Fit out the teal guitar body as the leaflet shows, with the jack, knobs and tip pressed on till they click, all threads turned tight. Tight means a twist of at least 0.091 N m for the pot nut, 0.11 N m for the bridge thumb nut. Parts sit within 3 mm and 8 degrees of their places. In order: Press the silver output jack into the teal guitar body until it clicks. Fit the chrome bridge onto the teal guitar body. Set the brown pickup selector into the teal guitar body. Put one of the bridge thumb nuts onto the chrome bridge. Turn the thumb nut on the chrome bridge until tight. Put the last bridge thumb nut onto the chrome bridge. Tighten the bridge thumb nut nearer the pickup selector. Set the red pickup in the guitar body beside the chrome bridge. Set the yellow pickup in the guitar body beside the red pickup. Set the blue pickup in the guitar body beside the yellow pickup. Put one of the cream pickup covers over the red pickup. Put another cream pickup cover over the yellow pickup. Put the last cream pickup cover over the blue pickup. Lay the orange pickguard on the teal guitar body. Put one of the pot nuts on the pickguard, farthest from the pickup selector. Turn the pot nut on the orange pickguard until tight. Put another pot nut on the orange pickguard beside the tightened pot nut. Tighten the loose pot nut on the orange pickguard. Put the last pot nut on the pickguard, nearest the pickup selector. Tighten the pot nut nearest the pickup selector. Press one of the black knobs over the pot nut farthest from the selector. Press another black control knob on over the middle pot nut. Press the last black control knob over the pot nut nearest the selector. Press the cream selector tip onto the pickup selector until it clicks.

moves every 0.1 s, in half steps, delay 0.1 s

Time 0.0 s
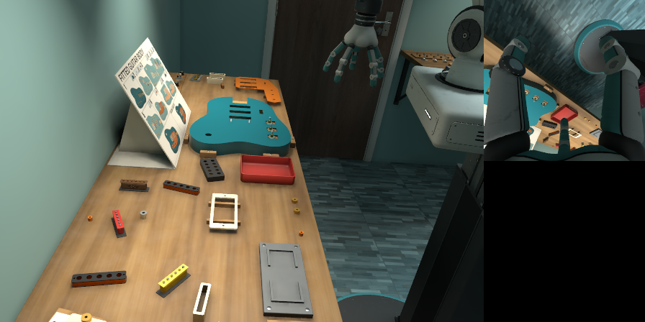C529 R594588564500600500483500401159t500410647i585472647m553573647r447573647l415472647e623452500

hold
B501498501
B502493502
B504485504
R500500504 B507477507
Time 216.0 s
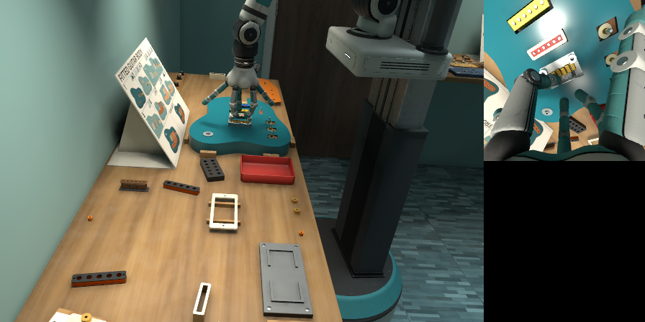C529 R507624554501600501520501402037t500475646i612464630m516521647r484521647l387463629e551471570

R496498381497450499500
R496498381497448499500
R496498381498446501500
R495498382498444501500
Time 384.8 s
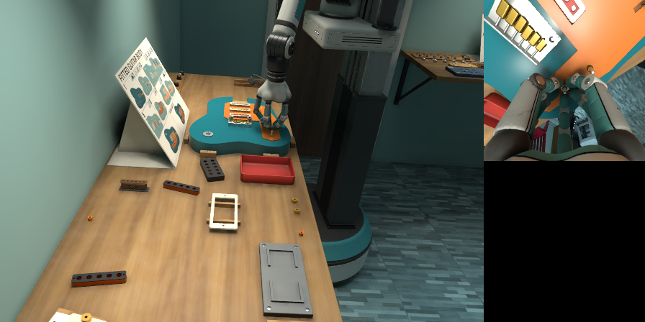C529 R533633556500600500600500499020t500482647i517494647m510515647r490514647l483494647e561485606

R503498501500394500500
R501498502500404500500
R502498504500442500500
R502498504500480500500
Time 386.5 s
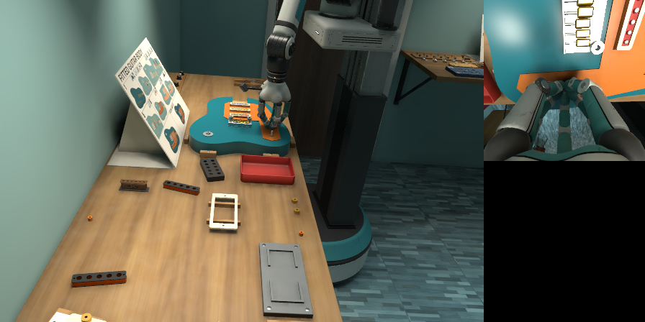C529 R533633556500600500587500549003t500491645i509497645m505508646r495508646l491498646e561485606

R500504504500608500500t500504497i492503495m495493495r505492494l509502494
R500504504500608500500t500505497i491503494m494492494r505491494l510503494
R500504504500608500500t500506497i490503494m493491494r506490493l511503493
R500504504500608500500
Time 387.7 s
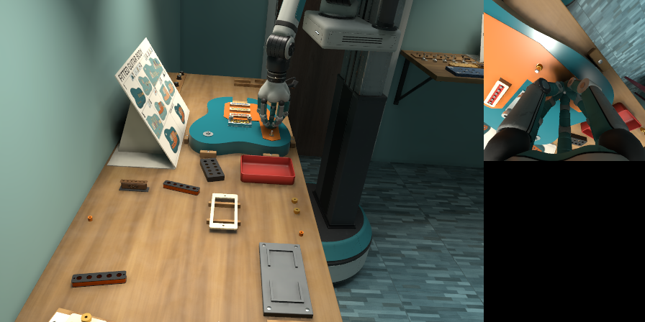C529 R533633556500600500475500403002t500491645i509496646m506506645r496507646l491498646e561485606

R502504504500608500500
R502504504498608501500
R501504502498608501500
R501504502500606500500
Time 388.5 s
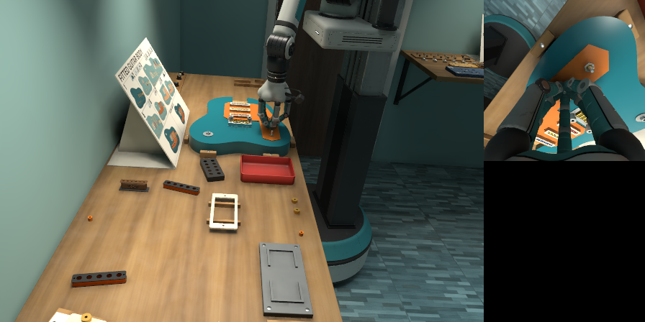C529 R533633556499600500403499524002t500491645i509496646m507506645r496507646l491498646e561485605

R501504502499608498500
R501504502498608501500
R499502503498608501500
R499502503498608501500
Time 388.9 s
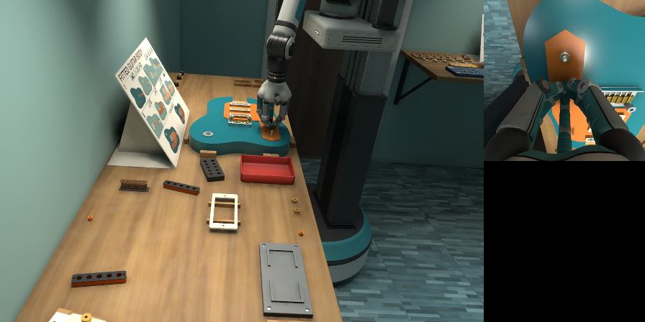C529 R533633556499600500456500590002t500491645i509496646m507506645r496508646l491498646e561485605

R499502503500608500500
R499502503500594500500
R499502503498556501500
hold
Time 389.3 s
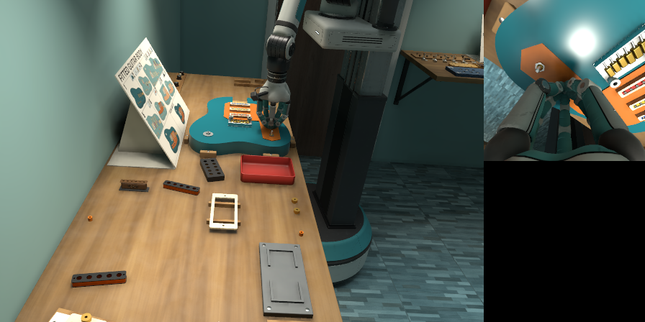C529 R533633556500600500519500598002t500491645i509496646m507506645r496508646l491498646e561486605

hold
R499498503
R499494503500494500500t500504497i492504495m494494495r504492494l509502494
R499492503500458500500t500498499i499501498m498501498r500499497l501499497
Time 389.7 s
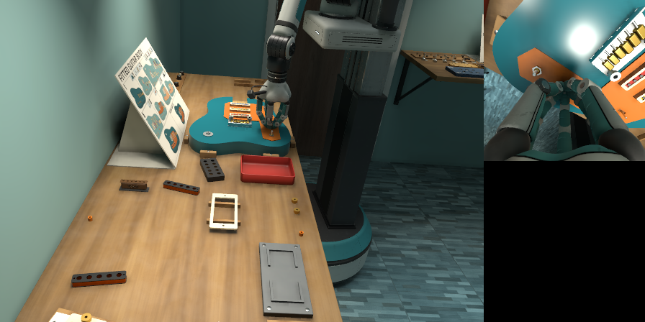C529 R533633556500600500528500596002t500491645i509496646m507506645r496507646l491498646e561485606

R499494503500418500500t500493501i506499501m503507501r495505500l494497500
R501494502500398500500t500492502i508498501m504508502r495507501l492497501
R501496502500394500500i508498502r495507502l492498502
R501498502500394500500i504499501r497504501l496499501
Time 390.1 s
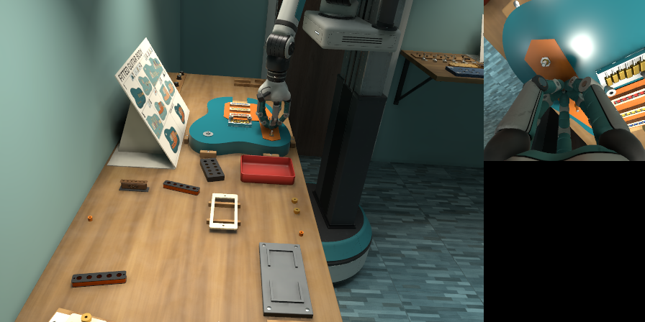C529 R533632556500600500469500595015t500484646i514495646m509512646r491512646l485495646e561485606

R502500504500394500500m501501500
R502500504500394500500
R504498503500394500500
R503498501500394500500
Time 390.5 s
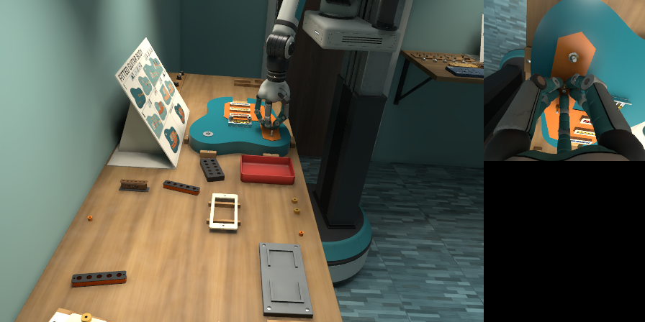C529 R533633556500600500411500546020t500482647i517494647m510514647r489515646l483495647e561485606

R501498502500394500500
R501498502500394500500
R501498502500394500500
R501498502500394500500
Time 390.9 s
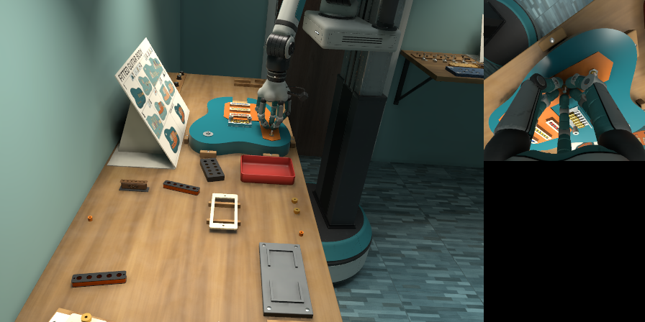C529 R533633556500600500405500470020t500482647i517494647m510514646r489515646l483495647e561485606

R501498502500394500500
R502498504500394500500
R502498504501394502500
R501498502501394502500
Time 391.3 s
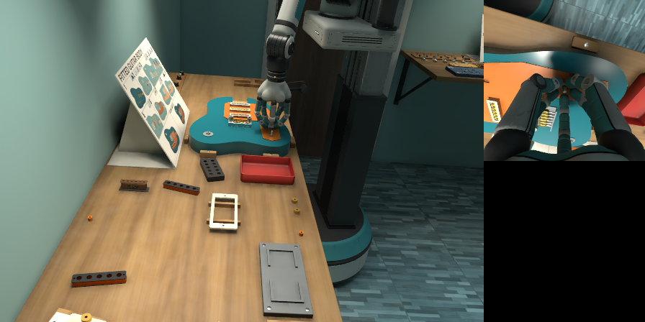C529 R533633556500600500445500416020t500482647i517494647m510514646r489515646l483495647e561485606

R503498501500394500500
R501498502500394500500
R501498502500394500500
R501498502500394500500
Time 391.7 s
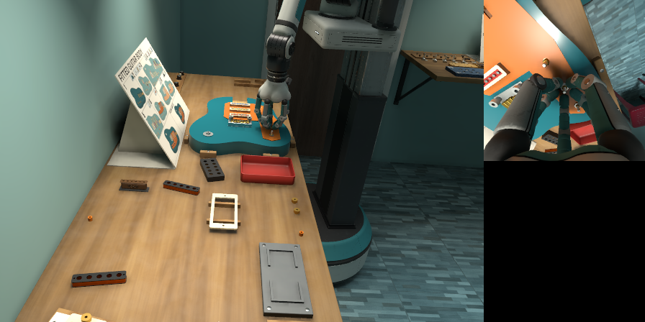C529 R533633556500600500520500402020t500482647i517494647m510514646r489515646l483495647e561485606

R502498504500394500500
R502498504500394500500
R501498502500394500500
R503498501501396502500
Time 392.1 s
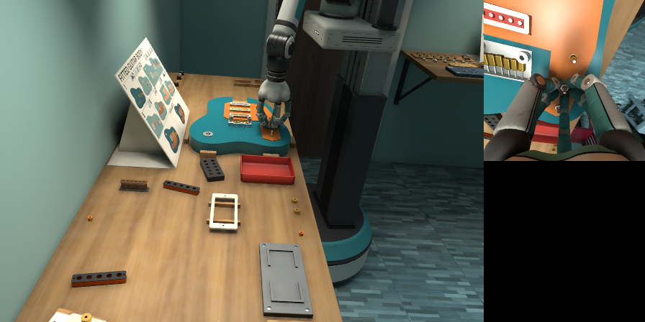C529 R533633556500600500588500453020t500482647i517494647m510514646r489515646l483495647e561485606

R503500501501396502500
R502500504500394500500
R502500504500394500500
R501500502500394500500r501499500
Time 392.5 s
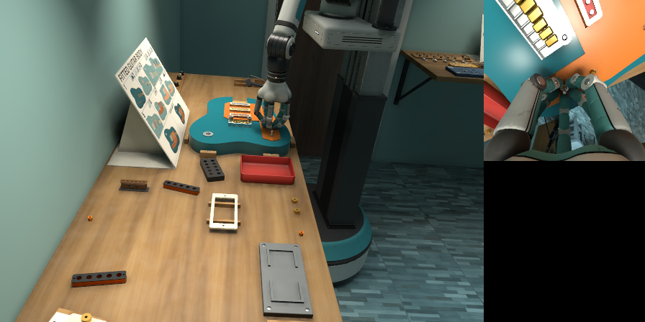C529 R533633556500600500598500518020t500482647i517494647m510514646r489515646l483495647e561485606

R501500502500404500500
R501500502500442500500
R502498504500478500500
hold
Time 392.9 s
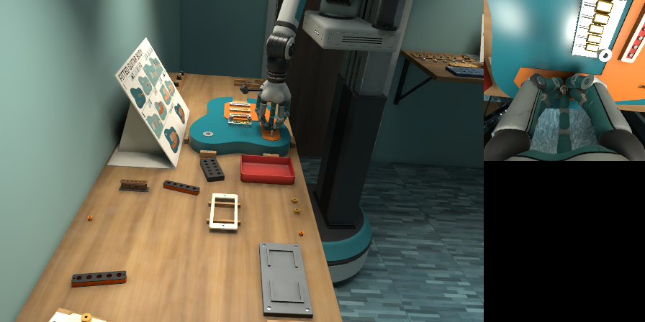C529 R533633556500600500567500574019t500482647i517494647m510514646r490514646l483495647e561486605

hold
R501500502t500503500i498501500m499499500r501499500l502501500
R501504502t500506500i495502500m497496500r503496500l505501500
R503506501
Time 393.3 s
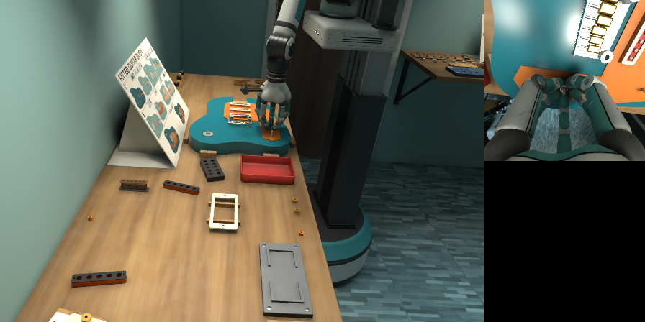C529 R533633556500600500567500574015t500485647i515495647m510513647r491513647l485495647e561486605

R504508503t500504500i495502500m497496500r503496500l505501500
R502510504t500505497i493502496m495494496r504494496l507503496
R502510504500508500500
R502510504500544500500t500506497i492503496m495494496r505493496l508503496
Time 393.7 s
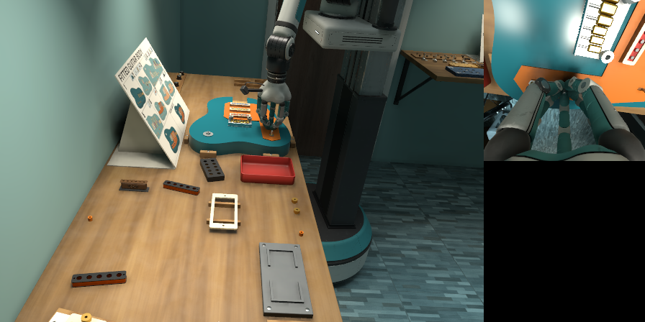C529 R533634556500600500567500574008t500489646i511497646m507510646r493510646l489496646e561486605

R502508504500582500500l507502497
R502508504500602500500r504495497
R502508504500608500500i494502497m495495497r504495497
R502510504500608500500t500504498i493503496m495494496r505494496l506501497
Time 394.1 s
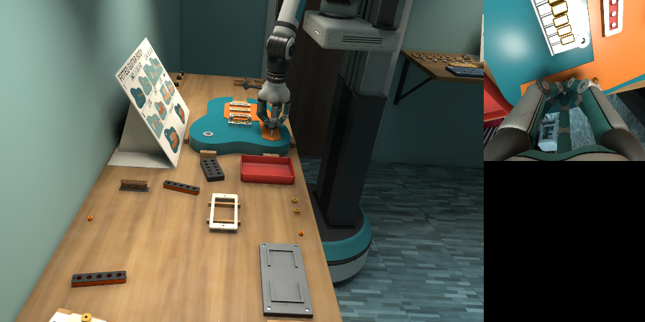C529 R533633556500600500599500515004t500491645i509496645m507508645r494508645l491498645e561486605

R502510504498608501500t500505497i492503495m494493495r505493495l507502496
R502510504498608501500t500506496i491504494m493493494r506492494l508502495
R501510502499608498500t500507496i490504493m492492493r506491493l509502494
R501510502499608498500t500508496i489505493m491491493r507490493l510503494
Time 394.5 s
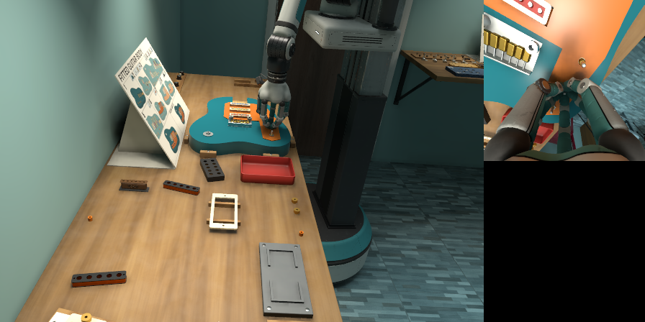C529 R533634556500600500581500441004t500491645i509496645m508507645r495508645l492498645e561486605

R502508504500608500500t500508495i487505492m491490492r508489492l511503493
R502508504500608500500t500509495i486506491m490489491r508488491l512504492
R501508502500608500500m490490492r508489492
R501508502500608500500
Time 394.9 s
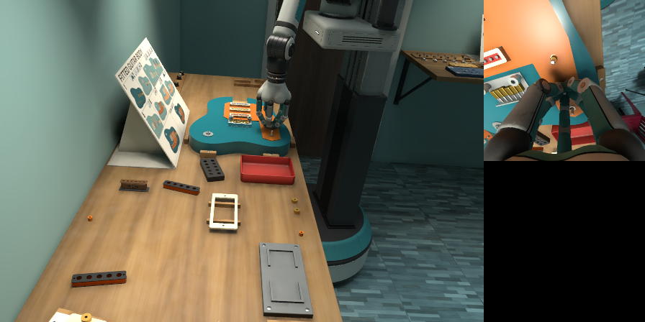C529 R533634556500600500516500401003t500492645i509496645m508507645r495508645l492498645e561486605

R501508502498606501500t500508495i487505492r507489492l511503493
R501508502498606501500
R501508502500608500500t500507496i488505493m491491493r506490493l510503494
R501508502500608500500
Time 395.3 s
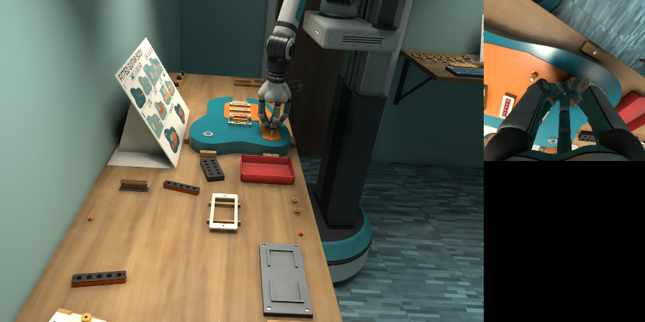C529 R533634556499600500451500413003t500492645i509496645m508507645r495508645l492498645e561486605

R501508502500608500500
R501508502498608501500r506491493l509503494
R501510502498608501500m492492493
R501510502499608498500
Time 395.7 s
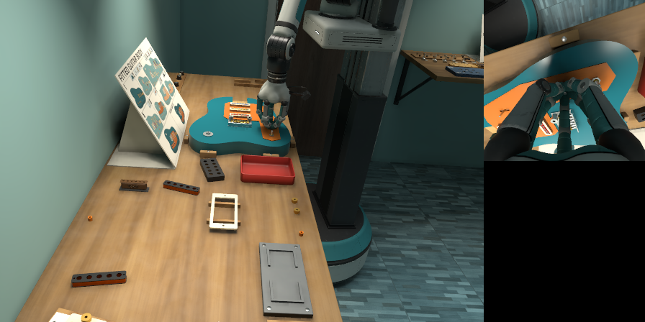C529 R533633556499600500402499483003t500492645i509496645m508507645r495508645l492498645e561486605

R499508503499608498500t500506497i490504494m492493494r505491494
R499510503500608500500
R498510501500608500500l510501494
R499510503500608500500l510500494
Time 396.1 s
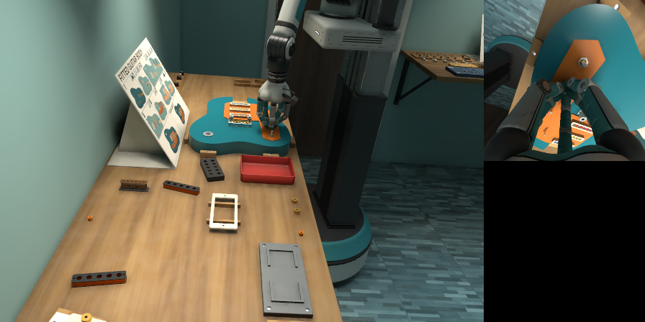C529 R533633556500600500412500548003t500492645i509496645m508506645r498510645l491500645e561486605

R499510503500608500500r502489494
R499510503500608500500t500506497l510499495
R499510503500608500500i492505495m491495495r500489495
R500510504500610500500t500505497l509498495
